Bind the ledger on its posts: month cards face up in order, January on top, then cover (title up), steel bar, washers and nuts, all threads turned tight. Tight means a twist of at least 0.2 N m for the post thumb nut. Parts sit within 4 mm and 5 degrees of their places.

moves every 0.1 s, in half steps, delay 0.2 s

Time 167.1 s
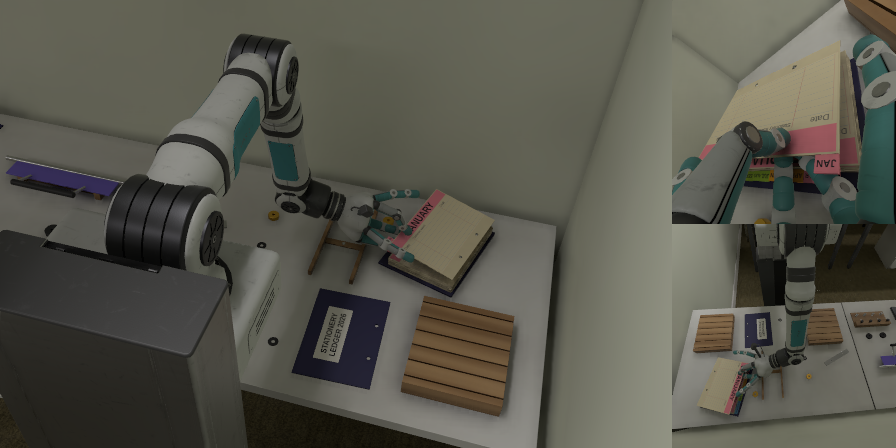C544 R541768522593535490466593512000t500496644i589471645m505506648r494507647l410471645e472651492

R503500495503500508500
hold
Rm479474473r519475475
hold
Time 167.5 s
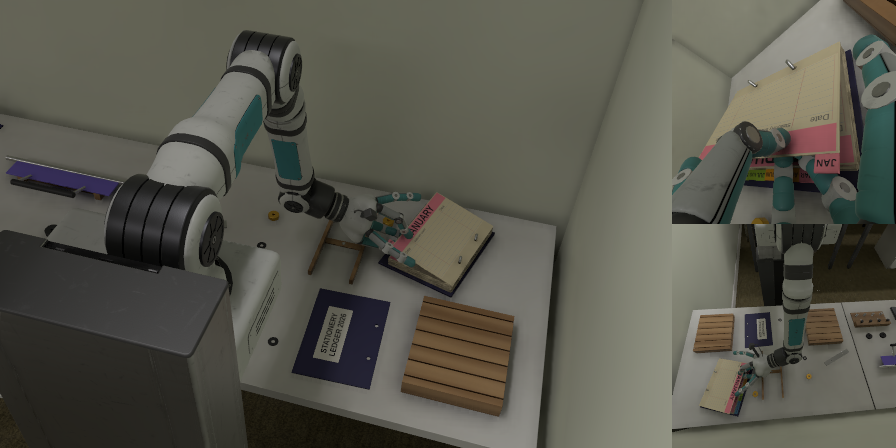C544 R541769522591540491461591514000t500496644i589471645m505507648r494507647l410471645e474649491

R500498500502500500500
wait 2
Rt500520484m483479481r515480482
R502500498t500507496m494492495r506493495
Rt500499500m500501500r500501500
hold
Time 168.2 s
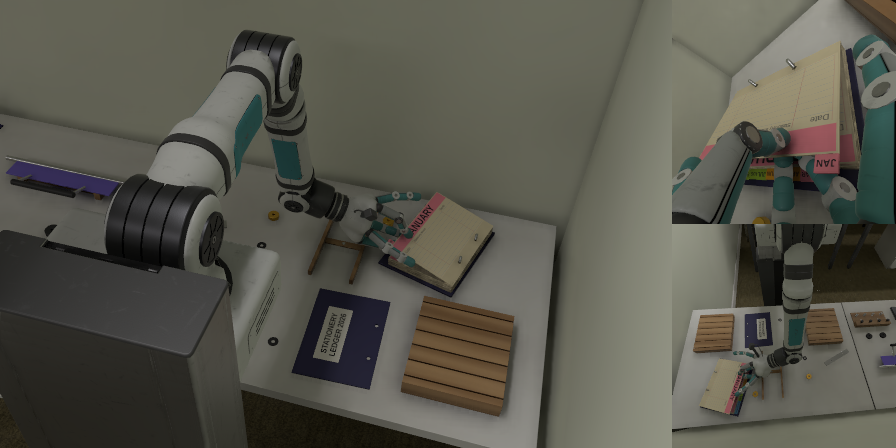C544 R541769522591540491461591515000t500496644i589471645m505507648r494507648l410471645e474649491

R498498498t500499499m500500499r500500499
Rm500500499r500500499
R494498501t500497500i502500499m501501499r499501499l498500499
R491498505t500492501i509497496m503505499r497504499l491497495
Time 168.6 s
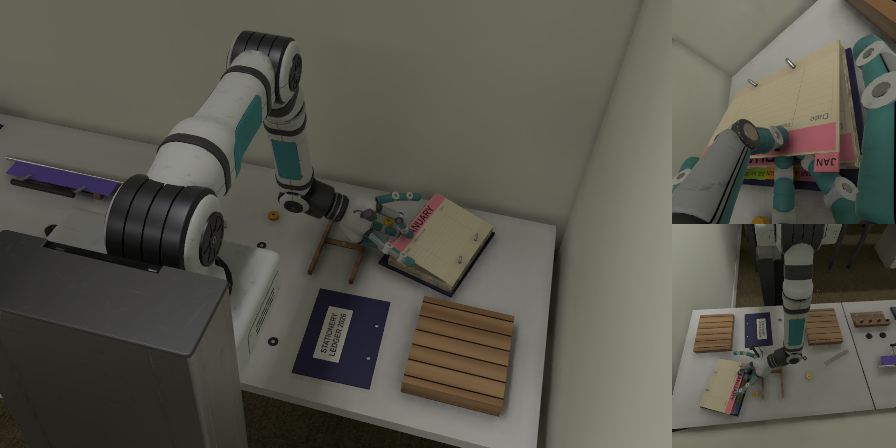C544 R541769522591540491461591515004t500493644i589471645m507509648r493509648l410471645e473649491

R483498511t500490502i513496493l487496492
R476494514t500493502i513496492m502503499l484494489
R465474520t500498502i512496491l488496491
R457454525t500500501i511496491l489496492
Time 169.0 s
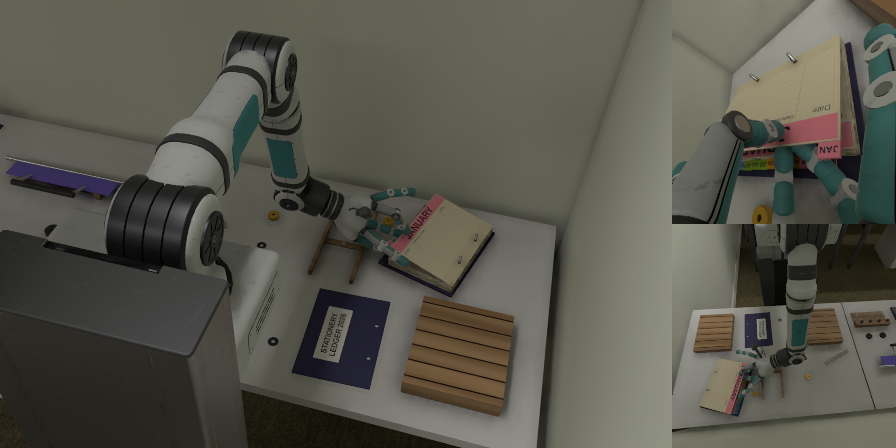C544 R537769525591540491461591515016t500484646i601468639m509513647r490513647l399467639e471649492

R463440522i509497493l493498494
R472438516
R487450508
R498468500
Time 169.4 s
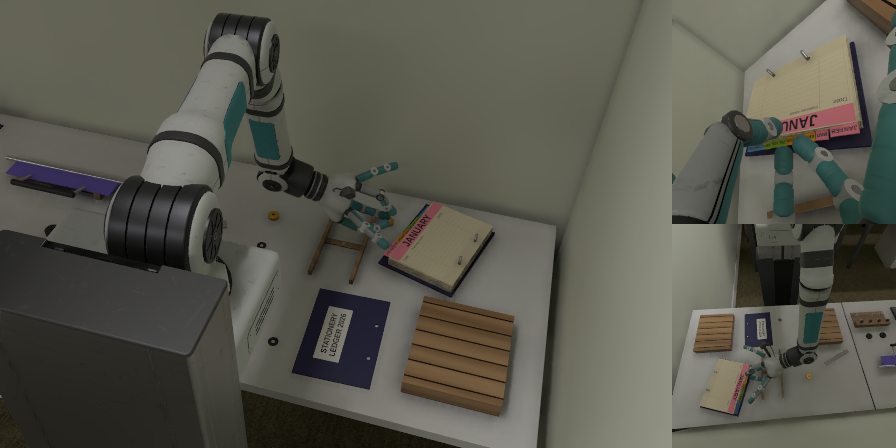C544 R529757530591540492461591515016t500484647i612464630m510513647r490513647l389464630e464639492

R504482497
hold
hold
hold
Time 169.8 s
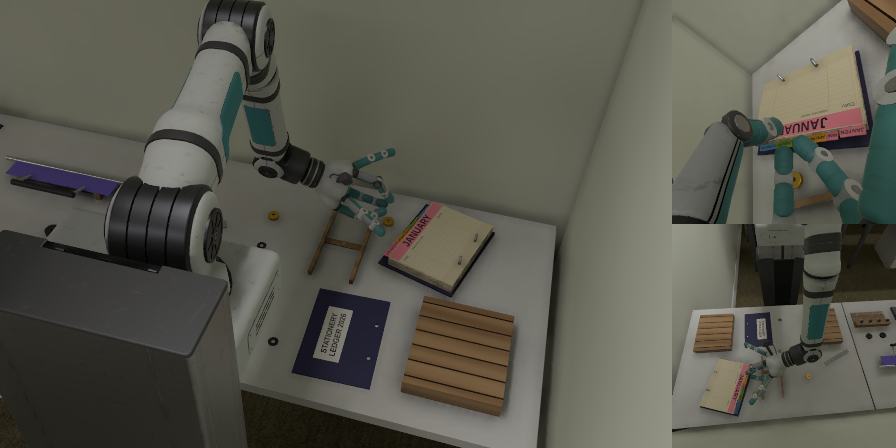C544 R528753530591540491461591515016t500484647i613463629m510513647r490513647l388464630e464635492

Rt500496501m502503501r498503501
Rt500478506m512517506r488517506
Rt500454506m528539506r472538506
Rt500439501m534547502r463551500
Rt500449495m533545494r469543495
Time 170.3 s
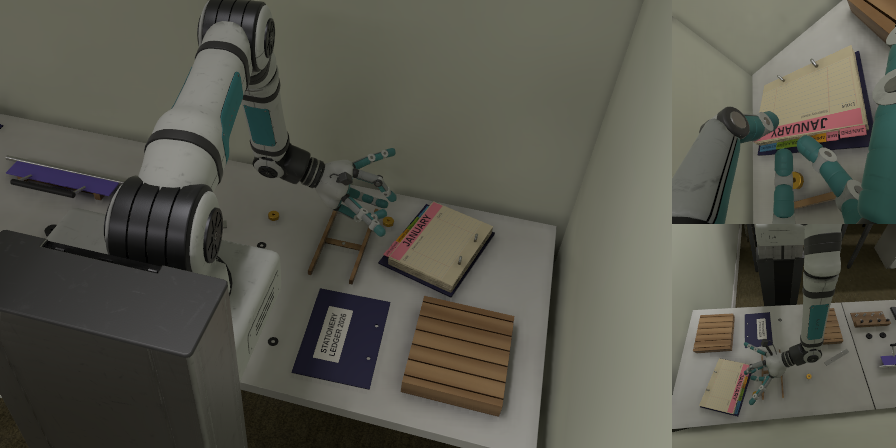C544 R528753530591540491461591515055t500463652i613463629m520528652r479528652l388464630e464636492

Rt500466493r480528493
Rr491513495
Rt500494498
hold
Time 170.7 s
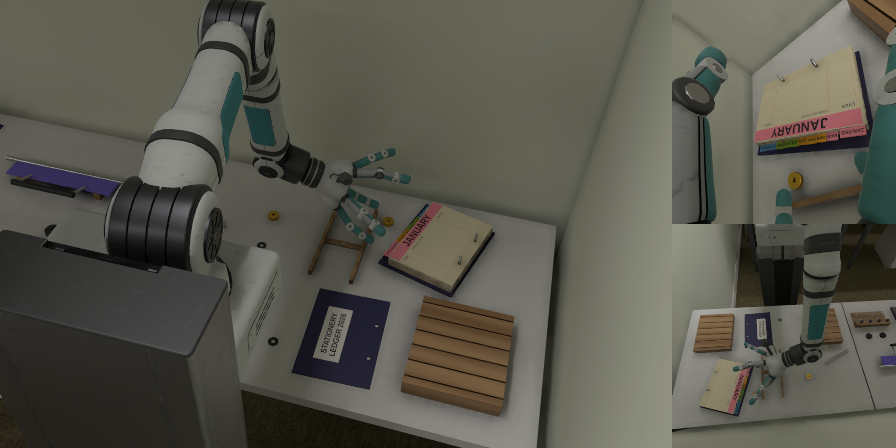C544 R528753530591540491461591515158t500410647i613463629m552571647r448571648l388464630e464636492

R499492494500500502500t500505500m498498500r501498500
R497482490501500506500t500509500m496494500r504495500
R491460481502500514500t500511500m494492500r506492500
R483438468501500522500t500511500m494491500r506492500
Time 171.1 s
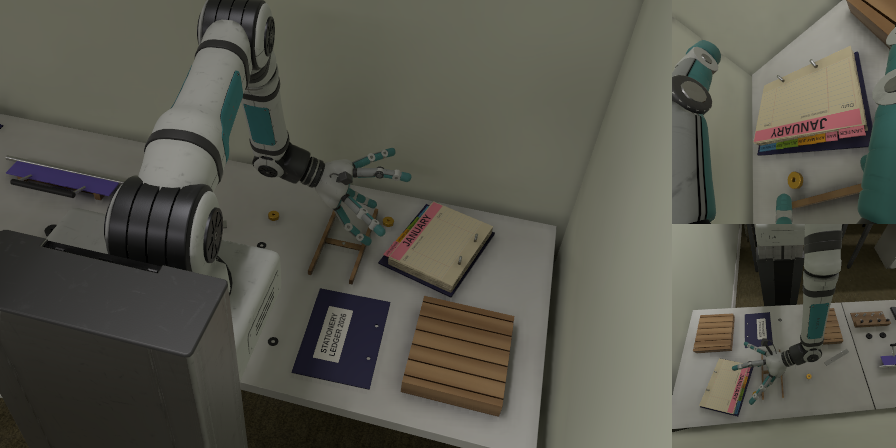C544 R528751530590542492460590515157t500414647i613463629m551570647r449570647l388464630e464633491

R480422459502502528500t500508500m494491500r506492500
R477414455503502532500t500506500m493491500r506492500
R474414451503502534500t500505500m493491500r506492500
R474420447503502534500t500505500m493491500r506492500
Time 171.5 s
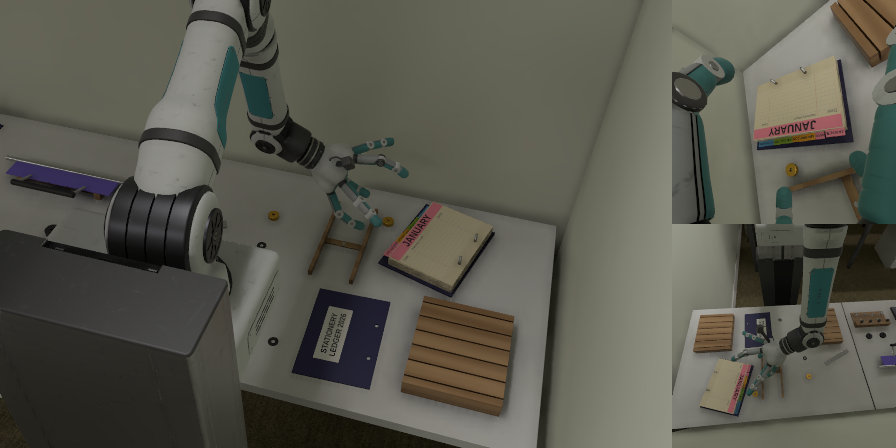C544 R523736522580559492443580517132t500426647i613463629m543559647r457560647l388464630e464608481

R471436444503502536500t500506500m493491500r506492500
R469458440503502536500t500507500m493491500r506492500
R466486436501502536500t500508500m493491500r506491500
R463516433501502536500t500508500m493490500r506491500
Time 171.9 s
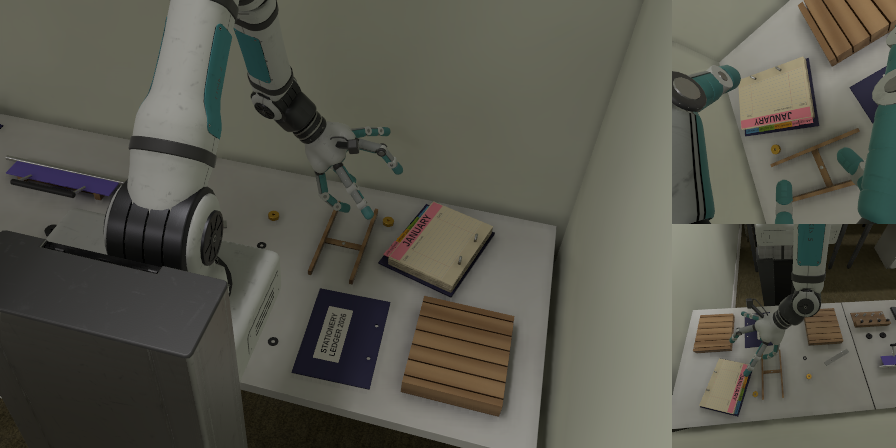C544 R516723510562578494424562519110t500433647i613463629m535548647r464550647l388464630e464586463

R463542433503502532500t500508500m493490500r506491500
R466562436502502528500t500508499m493490496r507491499
R467570440502502524500t500508500m493490492r507490496
R467574440501502522500t500509500m493491489r507490492
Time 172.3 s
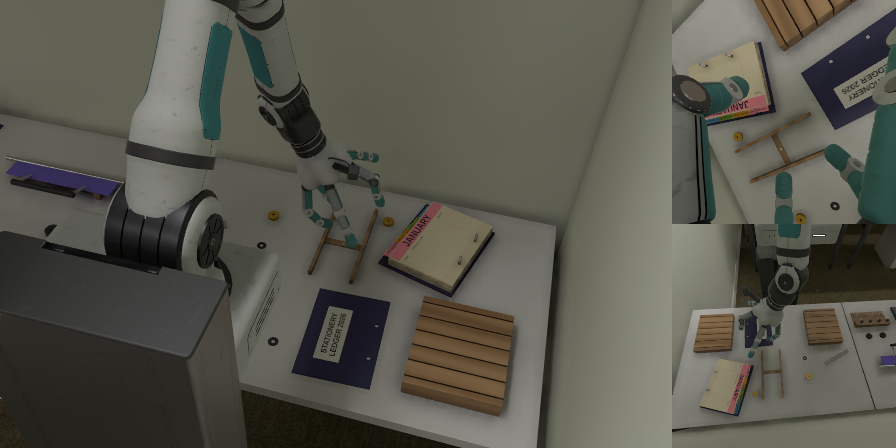C544 R507731496542591495412542521086t500443647i613463629m527537646r471540647l388464630e467583457

R469574442501502522500t500510500m494492489r507491490
R469574442504502524500t500511496m498497494r506492489
R472566448503500520500t500511492m498497496r503497494
R477554457500500516500t500511490m499498499r502497496
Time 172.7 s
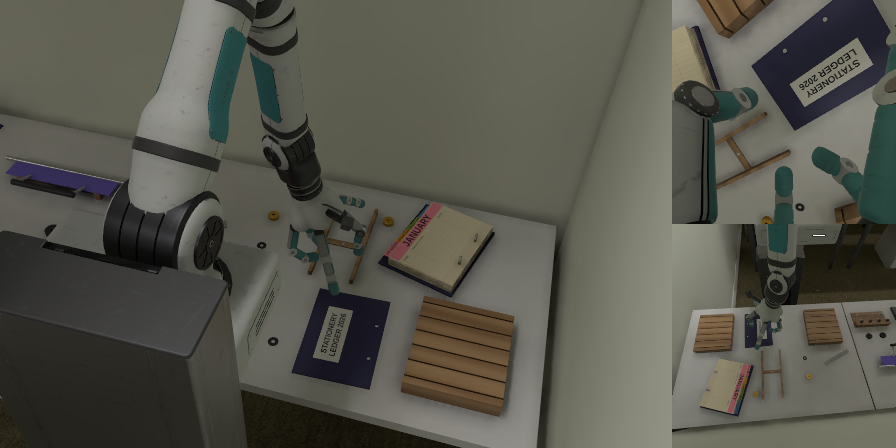C544 R499748484526596496406526523059t500454646i613463629m519526634r480528637l388464630e473589463

R482544464502500514500t500511489r501498498
R483540468502500512500t500505495r501498499
R486538472502500510500t500503496
R488538476501500508500t500501499
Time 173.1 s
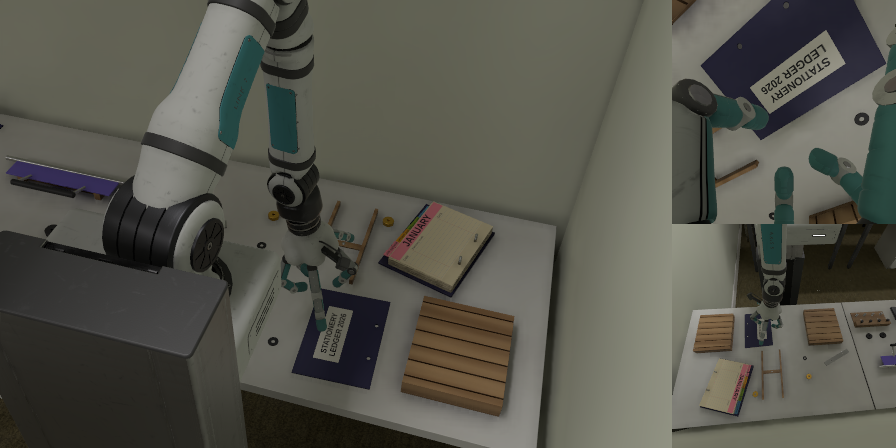C544 R494759476515599497404516523047t500468634i613463629m518524633r482525633l388464630e479596467

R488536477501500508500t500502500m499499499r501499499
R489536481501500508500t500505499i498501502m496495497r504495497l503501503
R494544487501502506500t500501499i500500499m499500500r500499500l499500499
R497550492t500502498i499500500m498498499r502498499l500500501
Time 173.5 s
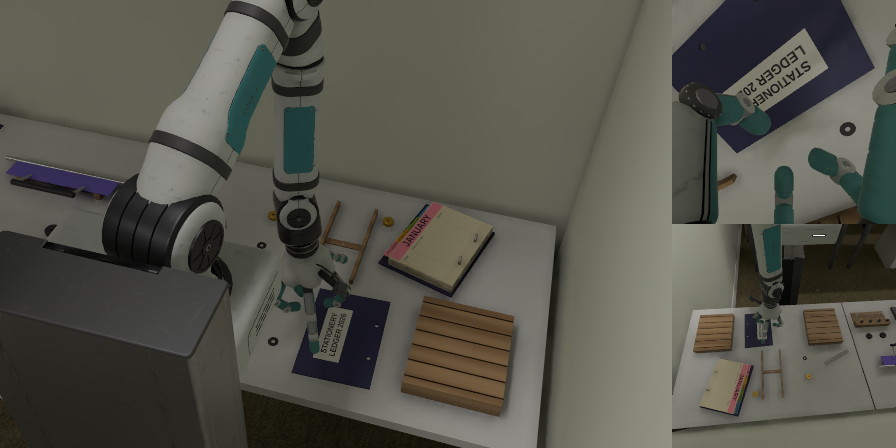C544 R491768471509600497403510523043t500470633i612464630m517523632r483523632l388464630e485604471

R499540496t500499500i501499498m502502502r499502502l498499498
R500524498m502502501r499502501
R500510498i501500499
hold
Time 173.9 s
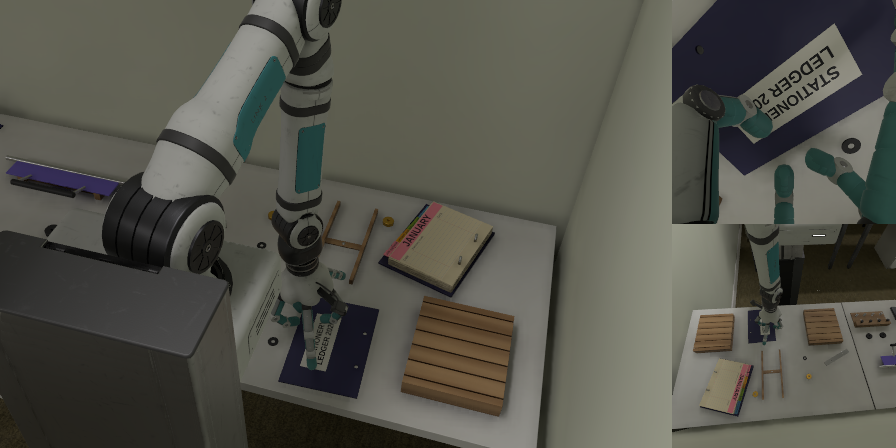C544 R491777470508600497403509524042t500471632i612463629m517523632r484523632l388464629e488612475

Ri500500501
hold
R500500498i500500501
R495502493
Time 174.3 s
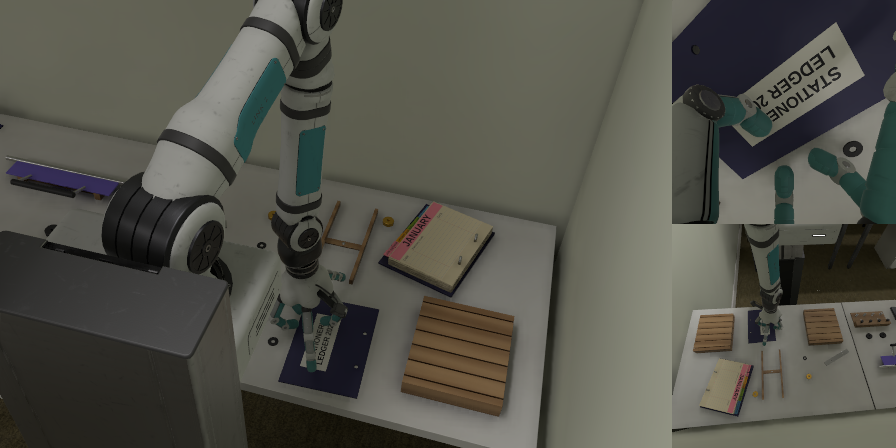C544 R491777470508600498403509524044t500470633i613463629m518524633r483524633l387463629e488613475

R488502488
R481504483i501500499
R476508477500498500500
R479508481
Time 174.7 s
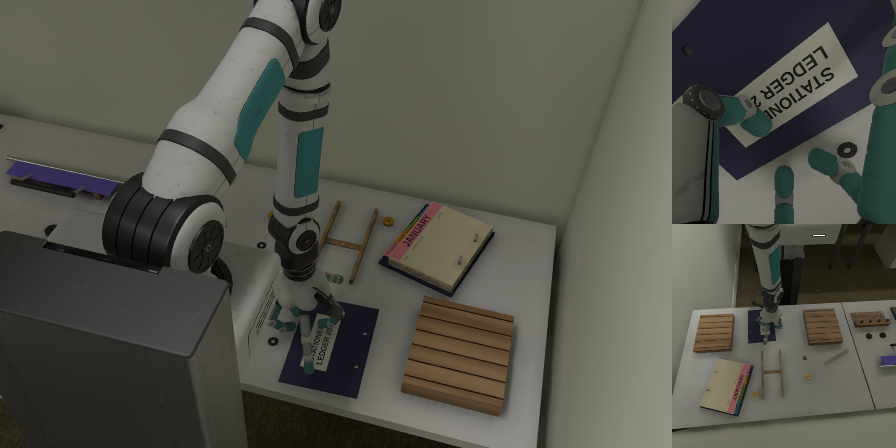C544 R488778468508600498403509524044t500470633i611464631m518524633r483524633l387463629e487614476

R486504488
R495502491
hold
R500498498
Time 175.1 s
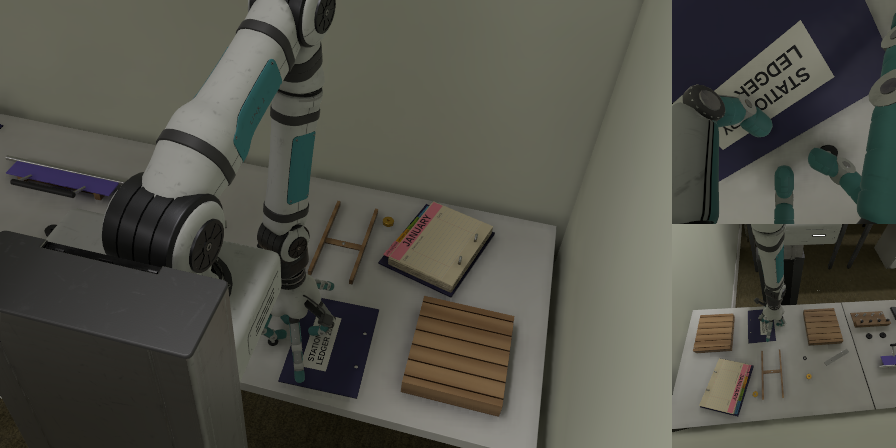C544 R485779466508600498403509523044t500470633i611464631m518524633r483524633l387463629e486616478

hold
hold
R502508498
R502516498
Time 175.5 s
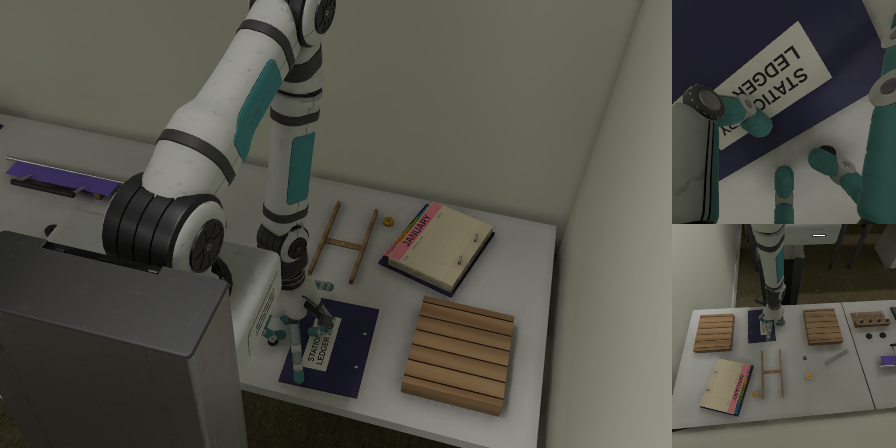C544 R485779466508600498403509523044t500470633i611464631m518524633r483524633l387463629e486616478

R504520497
R506520497
R516512496
R525502494
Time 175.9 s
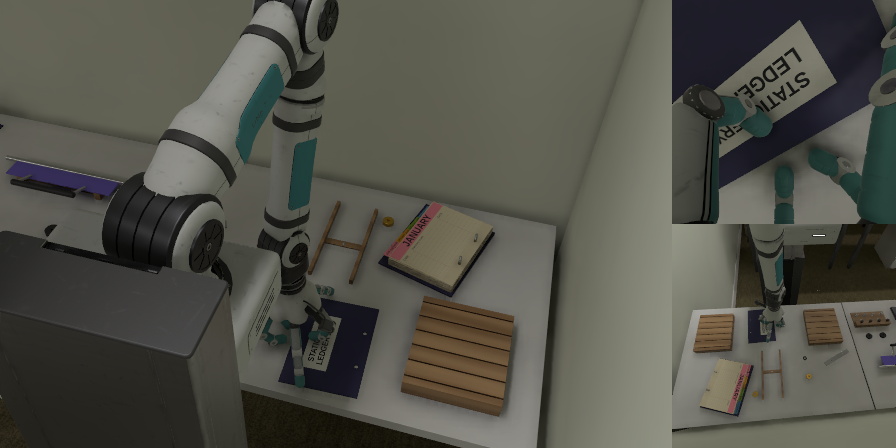C544 R486783465508600497403509523044t500470633i611464631m518524632r483524632l387463629e487620479

R535502493500502500500
R540502494500504500500
R542502494r498500501
R542502494500504498500m501500501
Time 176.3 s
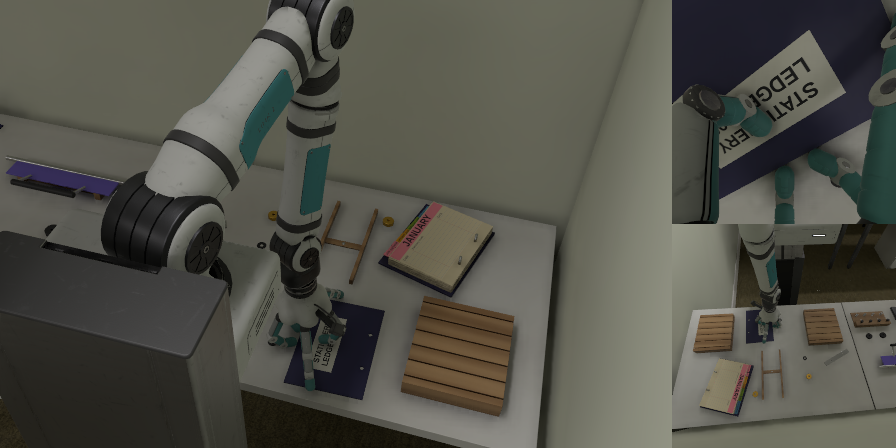C544 R492784464508600497403508524043t500470633i611464631m517524632r483524632l387463629e494620475

R542502494r498501502
R542502494502502500500m501500502
R539502492502502500500
R533502493500502498500
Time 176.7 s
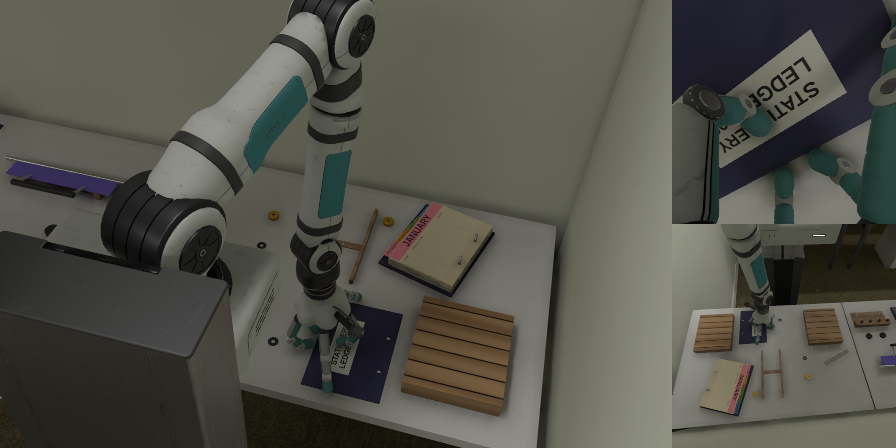C544 R501784463507600498404508526044t500470633i611464631m518524632r483524632l387463629e501620470

R525502494
R519502495500502498500
R516504496r498500502
R512502496
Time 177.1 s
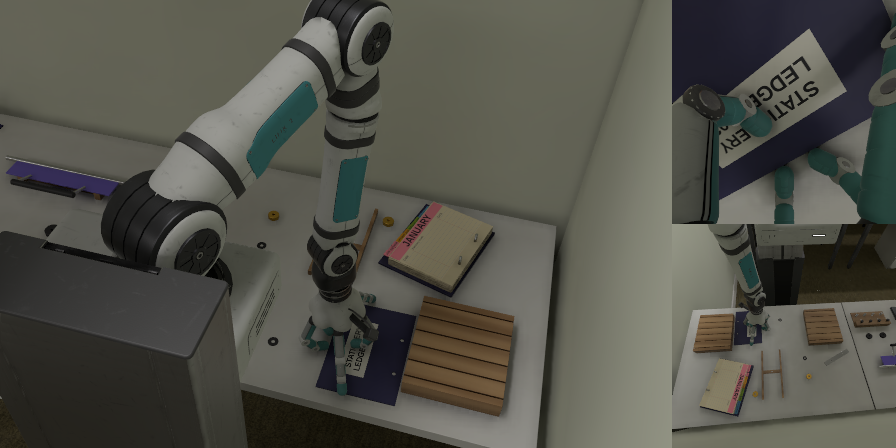C544 R506783462507600498404508527044t500470633i611464631m517524632r483525632l387463629e505619467

R510498497500502498500
R510490497500504498500
R508478497499506496500
R506466497497508494500m501496499r499495499
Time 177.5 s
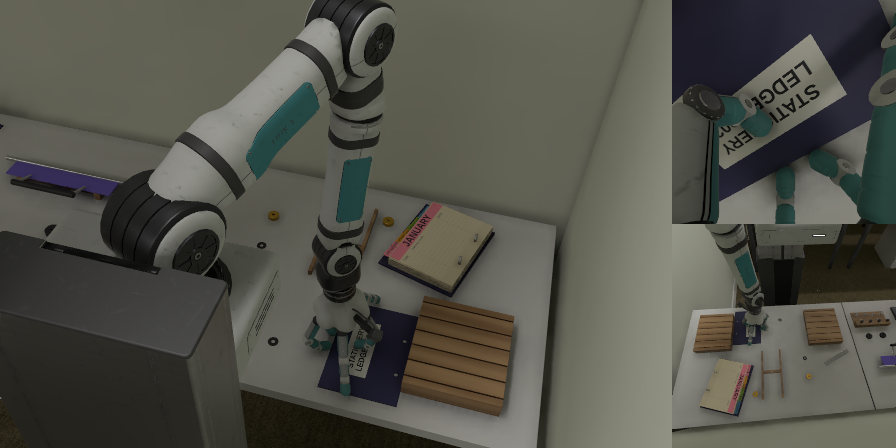C544 R508783462507600497405508529048t500470633i611464631m518528635r482528635l387463629e505618466

R506462497496508488500m501495498r500493498
R508464497495506481500m501494497r500492497
R510466497494506477500m500494497r500491496
R510468497494506477500r500490496
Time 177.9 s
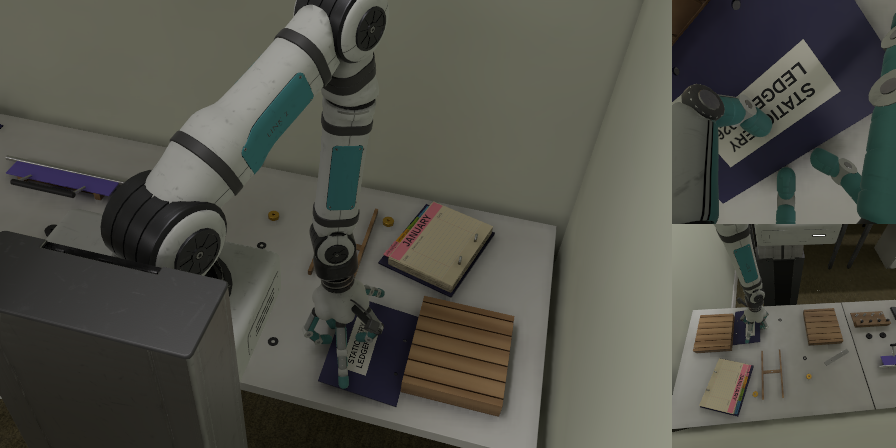C544 R508775461515599494407516533049t500470633i611464631m519527634r482530635l387463629e500612466

R509474495500510476500m499500500r500488495
R507482493508512474500m499502500r500487495
R507486493513514476500r500486495
R509486493514516476500r500486496
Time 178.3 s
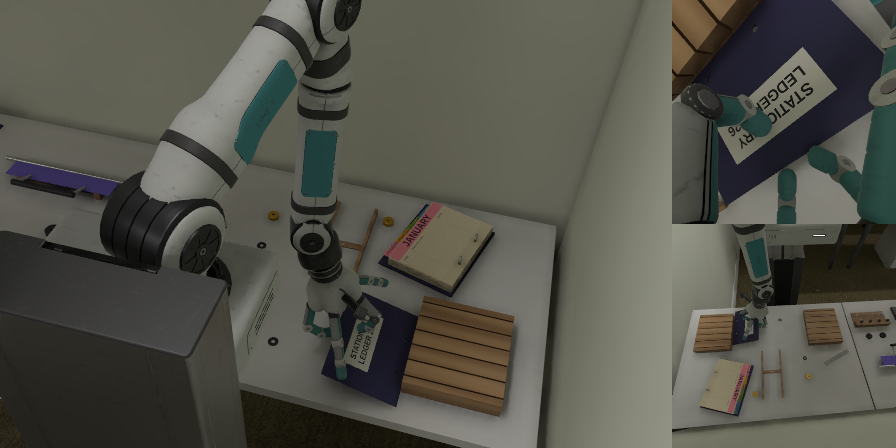C544 R509769461531595493413532538046t500470633i611464631m518522632r482530633l387463629e493608469

R509488493514518476500m500503502r500485496
R505490493513516478500r501497499
R503490495509502480500r501505502
R505492495508488485500r501507503
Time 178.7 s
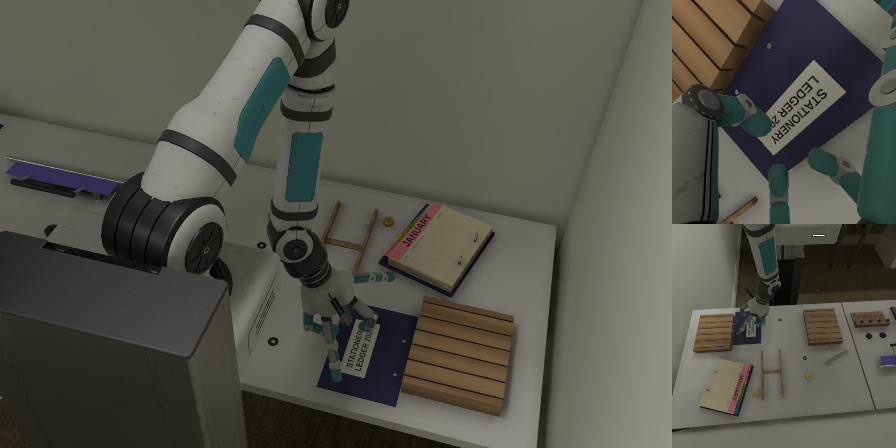C544 R511767460547588498425541552041t500470633i611464631m517524633r481517630l387463629e489610473

R505494495508480489500
R508496497508478489500r500503501
R508498497510478488500
R506498497510478488500
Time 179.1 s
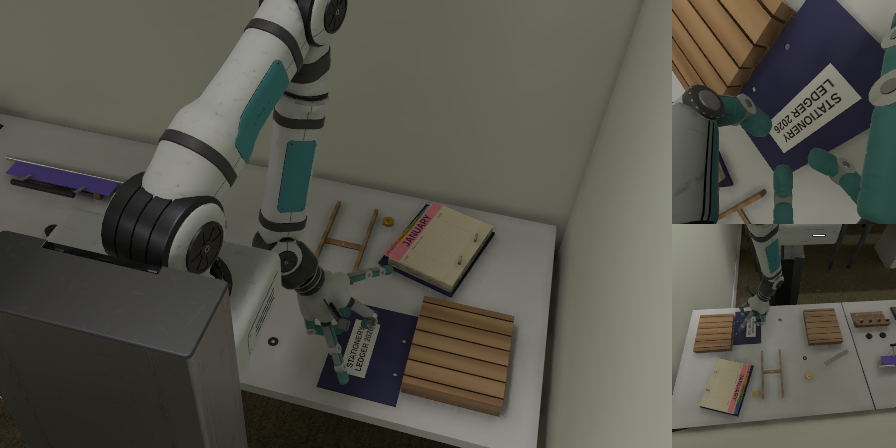C544 R512765460555583509423546545044t500470633i611464631m517525633r483523633l387463629e490615475

R506496497512478488500
R506496497512478488500
R504494497502482486500
R502494502487486484500
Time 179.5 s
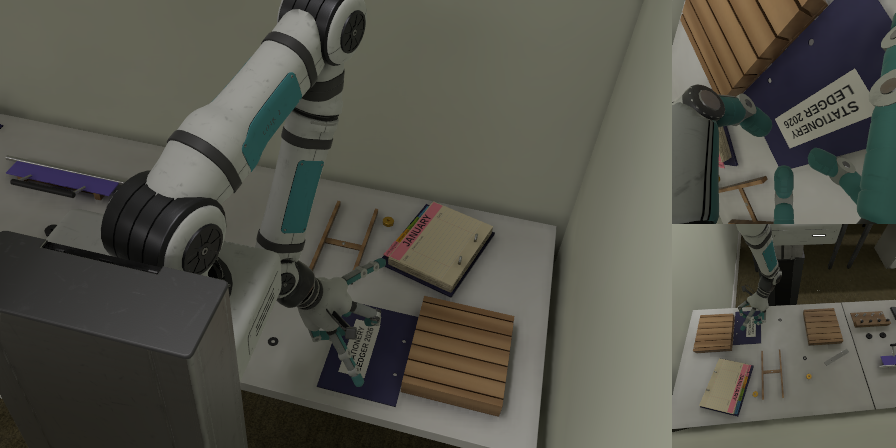C544 R514765460559577526420549535044t500470633i611464631m517525633r482524633l387463629e498622473

R499492504481488485500
R498492502483488484500
R500492502483486482500
R500494500483488482500
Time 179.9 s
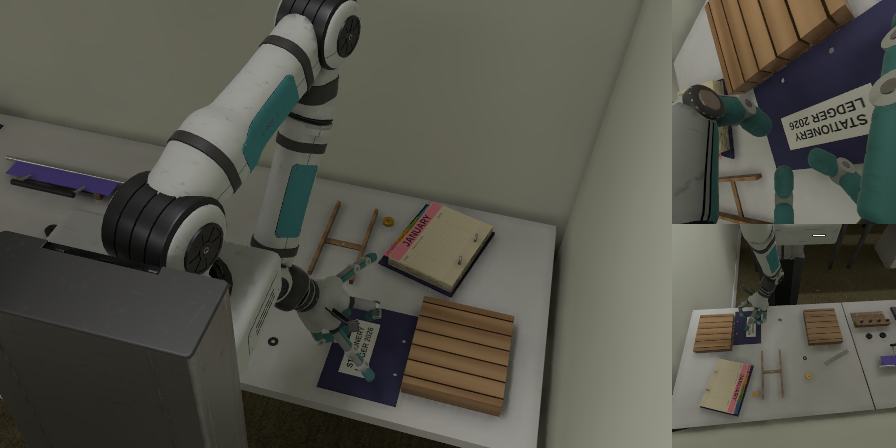C544 R514763461565572524424562521044t500470633i611464631m517525633r482524633l387463629e493624478

R504494497492494487500
R508492497500500490500
R511494494503504493500
R509494495503504493500
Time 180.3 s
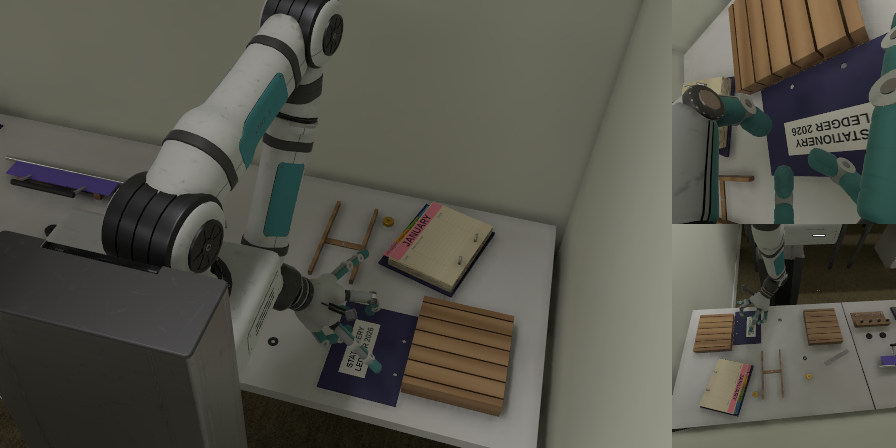C544 R515762461571566523430570513044t500470633i611464631m517525633r482524633l387463629e488626481

R507496495
hold
hold
hold
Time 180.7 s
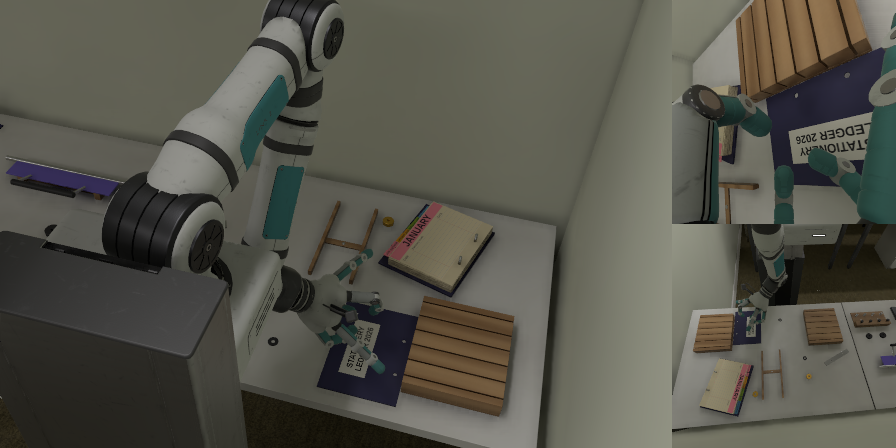C544 R517761460573564522432572515044t500470633i611464631m517525633r482524633l387463629e489627481

R498500498501502504500
R494504499500504510500
R490510502495506521500
R486514502492508529500
R484514502493510533500
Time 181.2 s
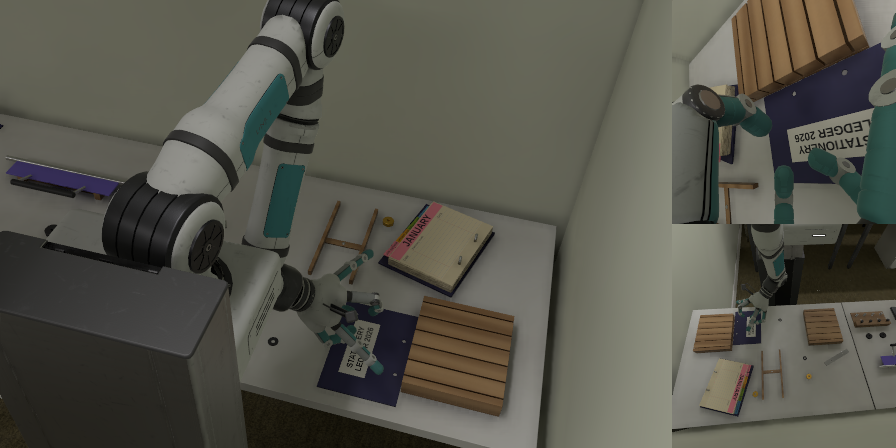C544 R515762461570568521429569516044t500470633i611464631m517525633r482524633l387463629e489623480

R484516502493510535500
R484516502493510535500
R484516504491510536500
R484516502491510536500
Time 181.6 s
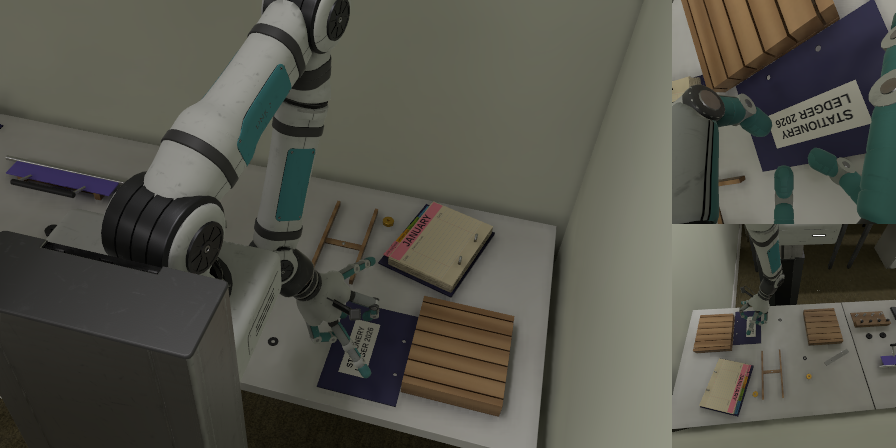C544 R511766461552585512415550518044t500470633i611464631m517525633r482524633l387463629e492613473

R484518502493510535500
R484518502493510535500
R484518502491510536500
R486526502493508531500
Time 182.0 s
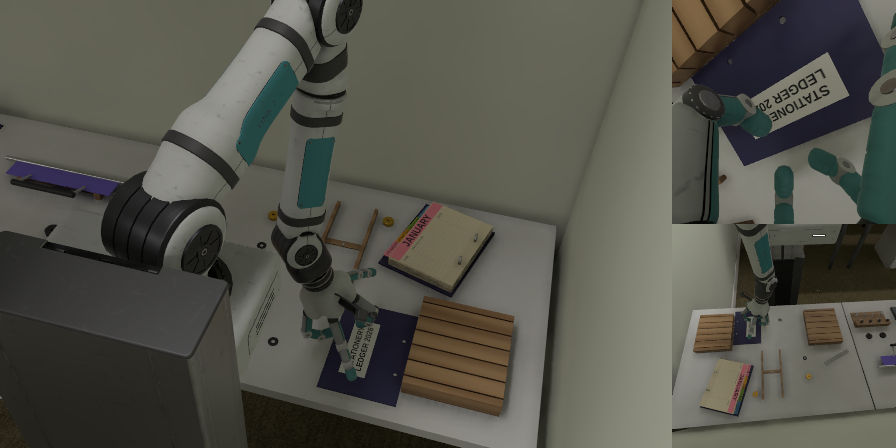C544 R507771462529596503407527523044t500470633i611464631m517525633r482524633l387463629e496609468

R490532500495506523500
R494528499498504512500
R498520498
hold
